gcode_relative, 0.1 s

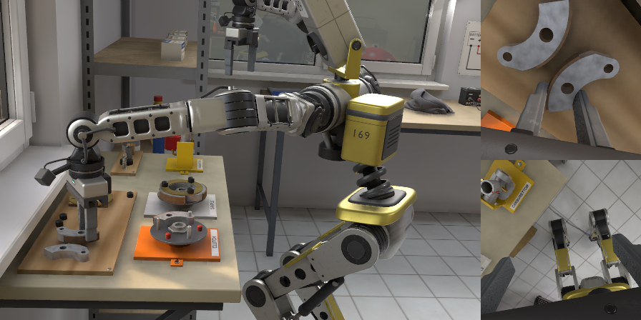R 337 61 284, 0 0 -100, 0 -100 0, 110. L 249 726 29, 0 0 -100, 92 -40 0, 30. Base. Camera -496 1370 502, 50 -81 -31, -84 -54 7

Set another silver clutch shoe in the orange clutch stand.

T2 G91 G1 X-5.7 Y-3.2 Z18.7 A0.0 B0.1 C-1.8 S19.8
